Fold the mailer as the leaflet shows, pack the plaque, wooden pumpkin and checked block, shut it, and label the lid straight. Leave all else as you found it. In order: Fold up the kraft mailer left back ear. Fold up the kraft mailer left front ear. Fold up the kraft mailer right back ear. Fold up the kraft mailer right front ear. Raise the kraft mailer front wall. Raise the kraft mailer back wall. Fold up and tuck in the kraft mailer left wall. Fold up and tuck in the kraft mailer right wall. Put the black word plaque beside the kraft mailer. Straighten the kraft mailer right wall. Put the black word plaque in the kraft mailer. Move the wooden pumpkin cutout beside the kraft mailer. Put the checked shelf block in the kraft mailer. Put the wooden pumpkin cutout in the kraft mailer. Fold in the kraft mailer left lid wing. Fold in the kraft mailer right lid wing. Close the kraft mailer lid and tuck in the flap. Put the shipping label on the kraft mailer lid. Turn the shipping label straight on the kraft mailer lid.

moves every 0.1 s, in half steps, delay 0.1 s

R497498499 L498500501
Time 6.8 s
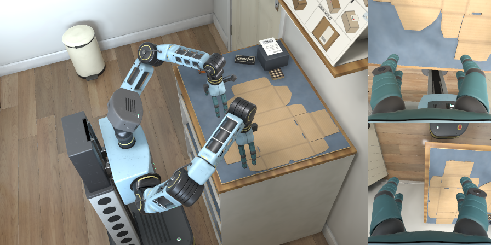C552 R527799454500600500468500595112t519434631i519566631m481566631r481434631e477770402 L507819529500600500532500405112t519566631i519434631m481434631r481566631e441779566

R497496499 L497496499
R497486499e501488502 L497486499e502488499
R498472501e501472502 L497472499e502472499
R498456501e503456501 L498456501e502456499
R496442502e502446504 L498442501e502448499
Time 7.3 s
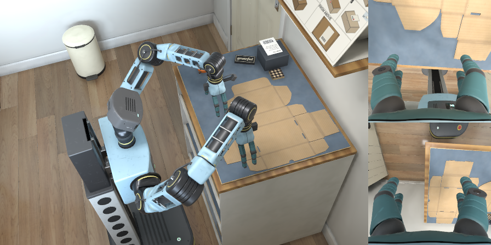C552 R527797454500600500468500595112t519434631i519566631m481566631r481434631e477769402 L507818529500600500532500405112t519566631i519434631m481434631r481566631e442778566

R496430500e502442508 L498430501e503442497
R497432499e502442508 L497432499e503442497
R498436501e503444505 L497436499e501444497
R498442501e503444503 L497442499e502444499
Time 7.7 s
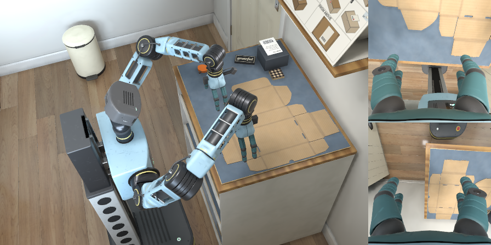C552 R527787454500600500468500595112t519434631i519566631m481566631r481434631e477760402 L507808529500600500532500405112t519566631i519434631m481434631r481566631e442769566

R498444501e503444501 L498444501e502444499
R497444499e503444501 L498444501e502444499
R497444499e501444502 L496444502e502446499
R497444499e501446502 L496446500e502446499
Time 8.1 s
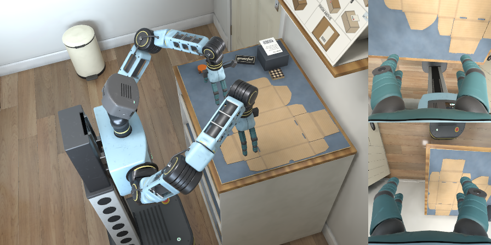C552 R527778454500600500468500595112t519434631i519566631m481566631r481434631e477750402 L507798529500600500532500405112t519566631i519434631m481434631r481566631e442759565

R498444501e502446504 L497444499e502448499
R498446501e503446501 L498446501e502448499
R498444501e503446501 L498444501e502446499
R496446500e503446501 L498446501e503446501
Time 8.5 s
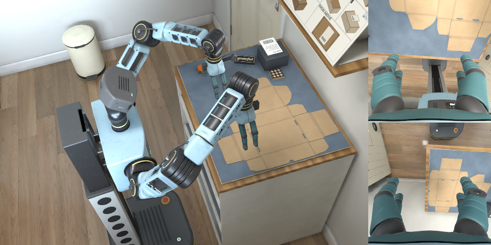C552 R527769454500600500468500595112t519434631i519566631m481566631r481434631e477741402 L507789529500600500532500405112t519566631i519434631m481434631r481566631e442751565

R496452500e501446497 L497452499e501448502
R496464500e503456497 L497464499e502456504
Re504472498
hold
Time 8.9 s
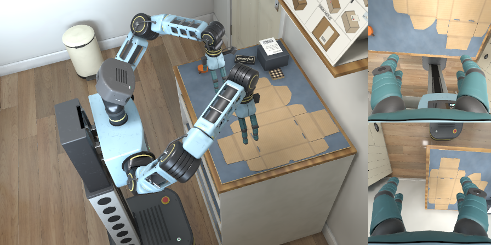C552 R527761454500600500468500595112t519434631i519566631m481566631r481434631e477733402 L507782529500600500532500405112t519566631i519434631m481434631r481566631e442742566

hold
hold
hold
hold
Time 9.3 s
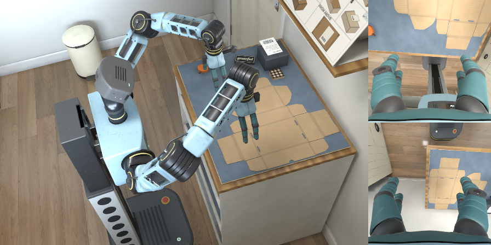C552 R527761454500600500468500595112t519434631i519566631m481566631r481434631e477731401 L507781529500600500532500405112t519566631i519434631m481434631r481566631e442740566

B504501498
B515505493
B528509488
B537511484
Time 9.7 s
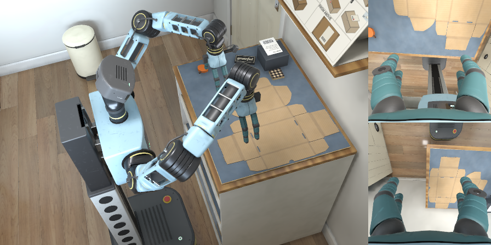C552 R528760454500600500469500595112t519434631i519566631m481566631r481434631e479731403 L510780529501600500531500405112t519566631i519434631m481434631r481566631e445740567

B540511483
B536510484
B525508489
hold
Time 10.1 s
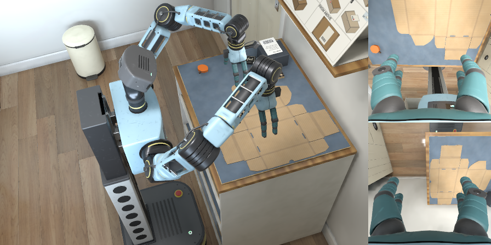C552 R544761459499600500474500596112t519434631i519566631m481566631r481434631e490731409 L529781535499600499527500404112t519566631i519434631m481434631r481566631e463741575

hold
hold
hold
R511504504
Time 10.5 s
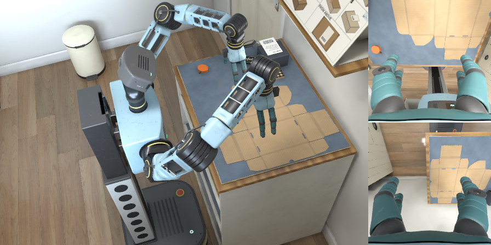C552 R542760458500600500474500597112t519434631i519566631m481566631r481434631e490731409 L527780534501600500526500403112t519566631i519434631m481434631r481566631e465740576

hold
hold
hold
hold
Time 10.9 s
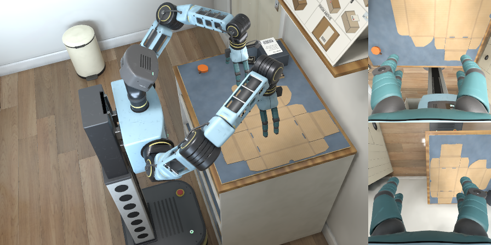C552 R544761459500600500474500597112t519434631i519566631m481566631r481434631e491731410 L529781535500600500526500403112t519566631i519434631m481434631r481566631e466740576

hold
hold
hold
hold
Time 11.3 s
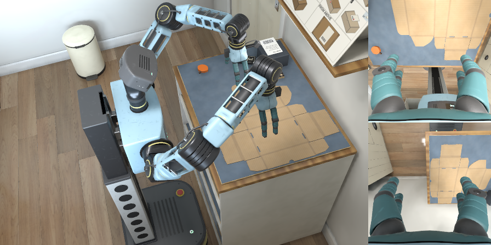C552 R544760459500600500474500597112t519434631i519566631m481566631r481434631e491731410 L529781535500600500526500403112t519566631i519434631m481434631r481566631e466740576

hold
R501514506500482500500t500512500i500488500m500488500r500512500e520514495 L487520491503482501500
R506532513500460500500e532524492 L476546480503460501500
R514558525500430500500t500511500i500489500m500489500r500511500 L458584462506426504500
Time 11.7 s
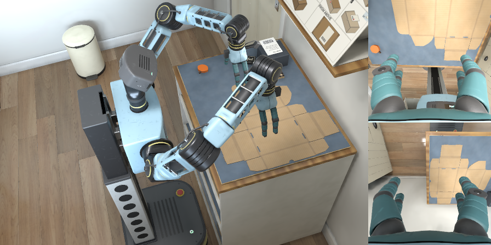C552 R544761459500600500470500595104t519441632i519560632m481560632r481440632e491732409 L528782534500600500531500405112t519566631i519434631m481434631r481566631e466740576

R519576531500406500500t500509499i500490499m500490499r500510499 L445614448507400506500
R519588537502392499500t500505501i500492501m500492501r500508501 L433634441508384507500e498488481
R519594537502384499500t500503500i500498500m500498500r500502500 L429642438506376508500e504486470
R520594539502382499500t500506500i500492500m500492500r500508500 L427644437506374508500
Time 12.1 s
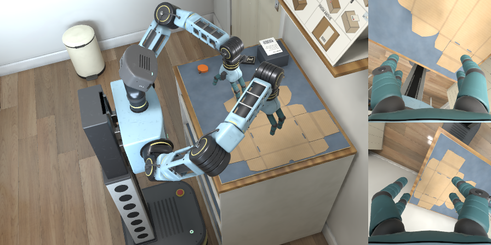C552 R547774464499600500427500568082t519451632i519549632m481549632r481451632e498737408 L520800526496600503575505434112t519566631i519434631m481434631r481566631e465739575

R520596539502382499500t500514499i500481499m500481499r500520499 L427644437504372509500
R523596540502382499500t500502500i500496500m500496500r500504500 L428648441502376510500
R523596540502382499500t500495499i500505499m500505499r500494499e542540518 L434646447501384511500
R521596541502382499500t500492500 L451622461499416507500
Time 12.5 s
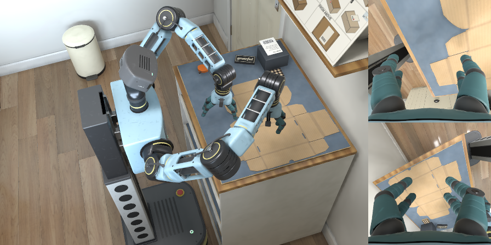C552 R551789471499600500400499509064t519458631i519539632m481539632r481461632e506744409 L508824515489599501599511498112t519566631i519434631m481434631r481566631e467737568

R520596539502382499500 L470592479498450505500
R520596539501382497500r500497500 L485554492
R521594541501382497500i500502500m500502500
R521596541501382497500
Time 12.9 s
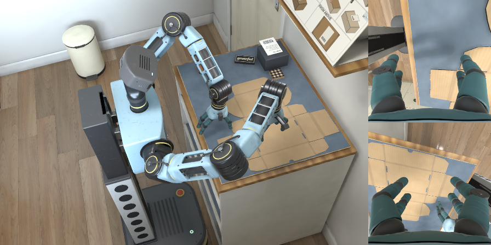C552 R555805477499600500416500446079t519452631i519547631m481547631r481452631e512751412 L504839511486599496595514526112t519566631i519434631m481434631r481566631e472739562

R521594541502382499500
R522596538500382500500e532550540
R523596540502382499500
R523600540501384497500
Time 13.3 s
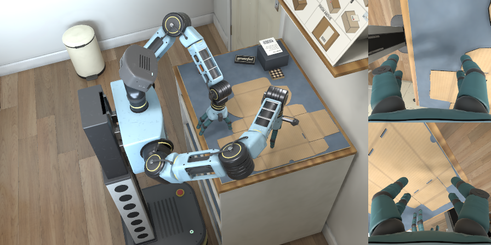C552 R559821483499600500467499406080t519452631i519548631m481548631r481452631e518760418 L503839511486599496595514527112t519566631i519434631m481434631r481566631e473740562

R521602536501392497500
R514594526501420497500
R507578515502452499500
R501548506
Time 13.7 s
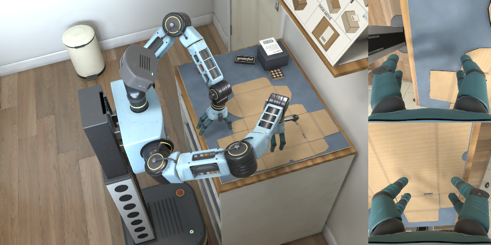C552 R562837489499600500522500402080t519452631i519548631m481548631r481452631e522769424 L504839512486599496595514527112t519566631i519434631m481434631r481566631e473740562

hold
R498508501
R498502501499500498500
hold
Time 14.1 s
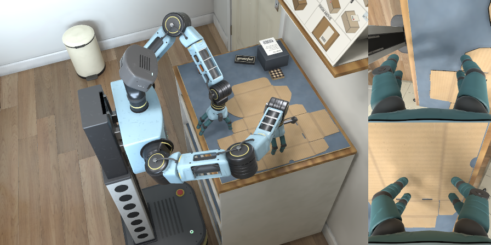C552 R562841489499600500527501404080t519452631i519548631m481548631r481452631e523772425 L503839511486599496595514527112t519566631i519434631m481434631r481566631e472740562

hold
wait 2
R497496499
hold
hold
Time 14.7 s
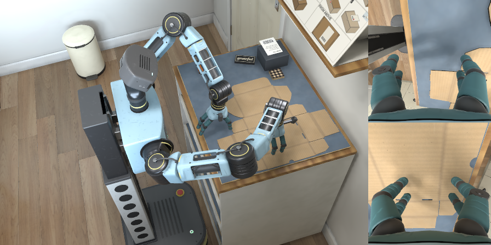C552 R562841489500600500527500404080t519452631i519548631m481548631r481452631e523772425 L504839512486599496595514527112t519566631i519434631m481434631r481566631e473740562

hold
R498512501 L498514501501500497500
R499526503 L499528503
R499534503 L501534502
R498536501 L501530502
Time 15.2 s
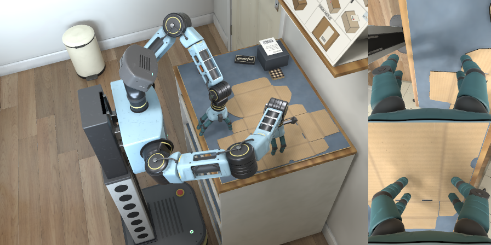C552 R562843489500600500527500404080t519452631i519548631m481548631r481452631e523773425 L504841512487599496595514527112t519566631i519434631m481434631r481566631e473740561

R498532501 L500520500
R498524501 L498514501
R497516499 L506506504
R497516499500502500500 L516504506
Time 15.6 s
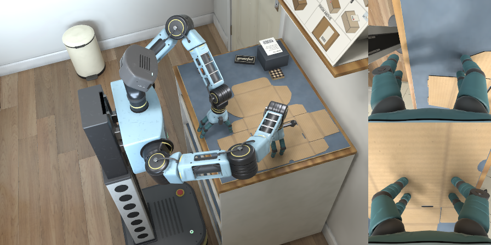C552 R563847490500600500527500404080t518452631i519548631m481548631r481452631e524775426 L504845512487599497595513527112t519566631i519434631m481434631r481566631e475742560

L518502505
hold
L507500501t500503499
Ri500499501m500499501 L504498500r500505498
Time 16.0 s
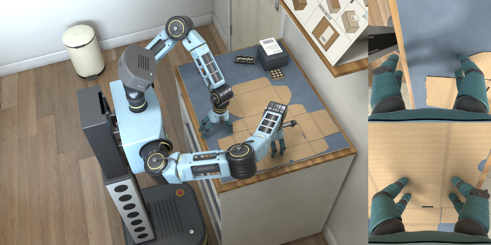C552 R562847490500600501527500404080t518452631i519549631m481549631r481452631e524775426 L505846512487599497595513527112t519563632i519434631m481434631r481563632e476743560

Rt500499500 L504488500t500506498
L505476502r500506498
L508464503t500507497r500507497e485484505
L512458503t500507497r500507497
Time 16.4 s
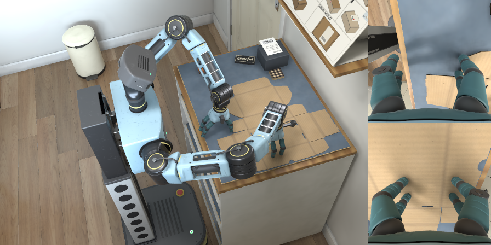C552 R562847490500600500527500404080t518452631i519549631m481549631r481452631e524775426 L506844512487599497595514527112t519563632i519434631m481434631r481563632e475742561

Ri500498500m500498501 L520452506t500508497r500508497
L528450507t500508497r500508497
L540450510r500508497
L548454513t500508496
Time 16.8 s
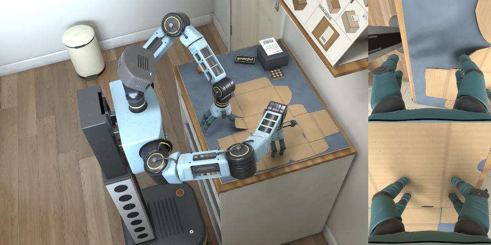C552 R563847490500600500526500404080t518452631i519548631m481549631r481452631e524775426 L508836513487599497595513527112t519565632i519434631m481434631r481564632e473740562

L558462515r500508496
L566474518r500507497
L573488519t500502499
L575500520t500496502r500503499e537546505
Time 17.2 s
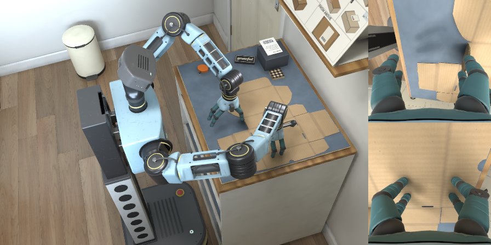C552 R563847490500600500526500404080t518452631i519548631m481549631r481452631e524775426 L517830516488599496595513527112t519572628i519434631m481434631r481570629e473740563

Rt500498499 L575516520t500495503e543558507
L573530519t500495502r500499500e546568509
Rt501499500 L566546518r500498501e544566504
Rt500501500 L556558516t500496502r500498501
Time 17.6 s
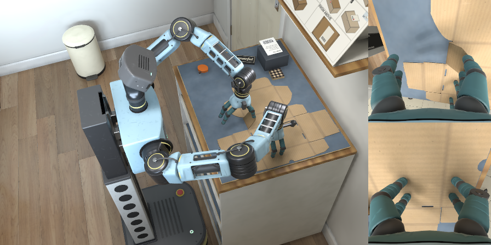C552 R563847490500600500526500404081t518451630i519548631m481549631r481452631e524775426 L529832519487599497595513527112t519569630i519434631m481434631r481570629e479748564

Rt500501501m500497501 L541564512t500495502r500497501e534560497
L528564507r500497501e528558503
L513546505t500495502r500497501e520544504
Rt500501500 L505522502t500495502
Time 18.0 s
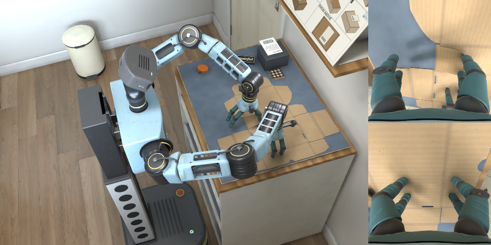C552 R563847490500600500526500404081t519451631i519548631m481549631r481452631e524775426 L536842521487599497596513527112t519568630i519434631m481434631r481568630e485758564

L501476502t500495502r500498501
L500434500t500495502r500498501
L495402498t500498501
Ri500498501r500499501 L490396498
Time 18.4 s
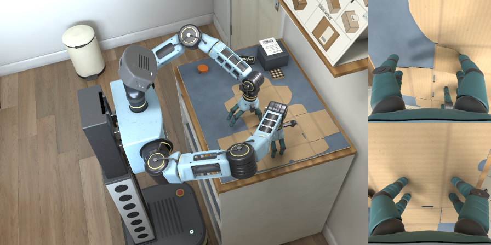C552 R563847490500600500526500404080t519451631i519548631m481549631r481452631e524775426 L537837521488599497596513527112t519563632i519434631m481434631r481566631e485759565

L489422496t500503499
hold
Rm500496500 L497484499r500501500
Rr500499500
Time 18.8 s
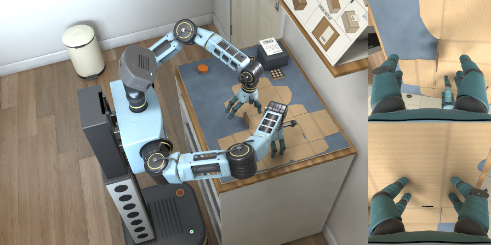C552 R563847490500600500526500404080t519452631i519548631m481548631r481452631e524775426 L535826521488599497595513527112t519565632i519434631m481434631r481566631e482753566

hold
hold
hold
Ri500498500
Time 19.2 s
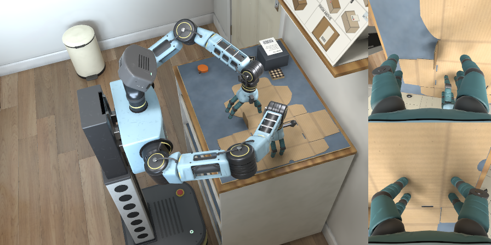C552 R563847490500600500526500404079t519452631i519548631m481548631r481452631e524775426 L535825521487599497595513527112t519565632i519434631m481434631r481567631e482753566

L503502501
hold
hold
hold
Rm500498501
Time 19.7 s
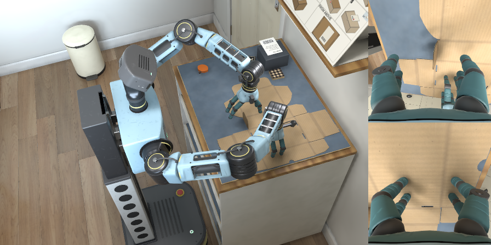C552 R563847490500600500526500404079t519452631i519548631m481548631r481452631e524775426 L536826521487599497595513527112t519565632i519434631m481434631r481567631e482753566

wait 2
R497488499 L503514501505500487500t500489500i500512500m500512500r500488500
R496460500 L503524501506500475500
R496426500i500499501e491462495 L501522502506502475500t500490499i500511499m500511499r500489499
R493398499i500501500m500501500r500501500 Lt500491499i500510499m500510499r500490499
R490386498 Lt500490500i500511500m500511500r500489500
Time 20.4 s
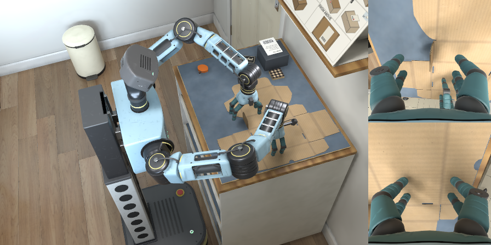C552 R563843490500600500526500404078t519452631i519546631m481546632r481451631e523773425 L537829521496600499596504527094t519555632i519445631m481445631r481556631e480752567

R494388501 L498506501501500497500t500489500i500512500m500512500r500488500
R498406501 L500524500t500489500i500513500m500513500r500488500
R500428500 L500546500t500489500i500512500m500512500r500489500
R498456501 L500560500t500489500i500512500m500512500r500488500
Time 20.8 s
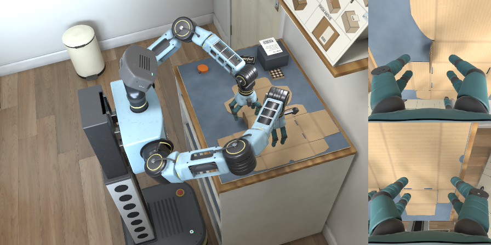C552 R562825490500600501527500404079t519452631i519548631m481547632r481452631e521765425 L537830521500600500596500526068t519542631i519458631m481458631r481543631e480751567

R498476501 L500566500t500488500i500512500m500512500r500488500
L501558502t500488500i500512500m500512500r500488500e516522492
L501548502t500488500i500512500m500512500r500488500
Lt500496499i500505499m500505499r500494499
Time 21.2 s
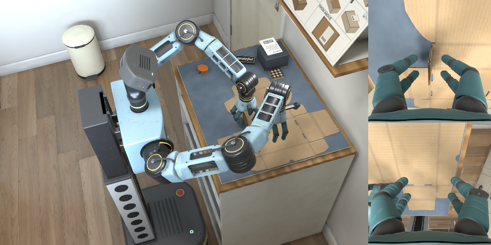C552 R562820490500600500526500404079t519452631i519548631m481547632r481452631e520763425 L537840521499600500596501527040t519528632i519471631m481471631r481530631e483755566

L498514501t500489496i500516495m500516495r500483495
L498504501t500496499i500504499m500504499r500495499
Lt500491498i500512497m500512497r500488497
Lt500501501i500500501m500500501r500500501
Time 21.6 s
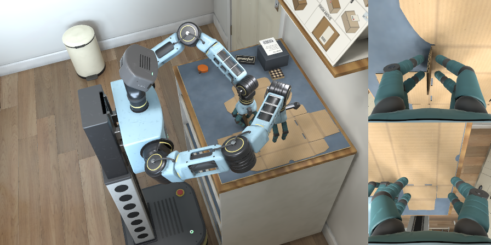C552 R562820490500600500526500404079t519452631i519548631m481547632r481452631e520763425 L537844521499600500596501526017t519517629i519484629m481484629r481516629e484756565

Lt500504502i500496502m500496502r500504502
hold
Lt500503501
L496498500
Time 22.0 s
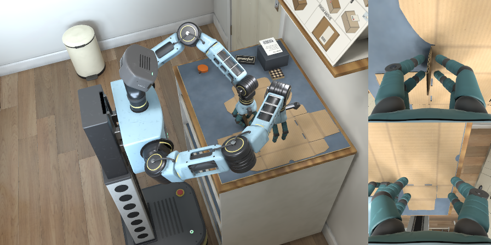C552 R562820490500600500526500404079t519452631i519548631m481547632r481452631e520763425 L537844521500600500596500526021t519519631i519483630m481483630r481518630e484756565

hold
hold
L497498499
Li500499500m500499500
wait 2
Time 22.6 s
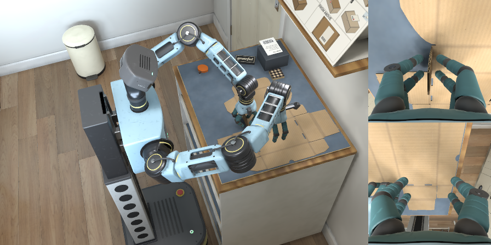C552 R562820490500600500526500404079t519452631i519548631m481547632r481452631e520763425 L537844521500600500596500526024t519520631i519480631m481480631r481519631e484756565

Lt500495500i500504500m500504500r500495500
hold
Lt500495500i500504500m500504500r500495500
Lt500495500i500504500m500504500r500495500
Lt500495500i500504500m500504500r500495500
